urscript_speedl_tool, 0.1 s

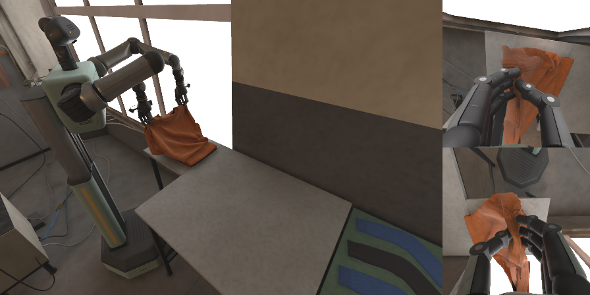R -485 637 1160, 0 100 -1, -80 1 59, 3, tips 0 -11 144, 23 8 146, 0 10 146, -23 10 146. L -299 636 1410, 1 100 0, 80 -1 -60, 0, tips 0 7 143, 23 -3 144, 0 -11 147, -23 -5 145. Base. Camera 924, -2 59 81, 100 4 0

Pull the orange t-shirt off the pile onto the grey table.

speedl(in_tool([-0.002, 0.001, -0.085, 0.00, 0.00, 0.00]), a=5) # right
rq_move(254) # right
set_thumb([0.000, 0.000, 0.000]) # right
set_index([0.000, 0.000, 0.000]) # right
set_middle([0.000, 0.000, 0.000]) # right
set_ring([0.000, 0.000, 0.000]) # right
speedl(in_tool([0.003, 0.001, -0.080, 0.00, 0.00, 0.00]), a=5) # left
rq_move(255) # left
set_thumb([0.000, 0.000, 0.000]) # left
set_index([0.000, 0.000, 0.000]) # left
set_middle([0.000, 0.000, 0.000]) # left
set_ring([0.000, 0.000, 0.000]) # left
set_base([0.000, 0.000, 0.00])
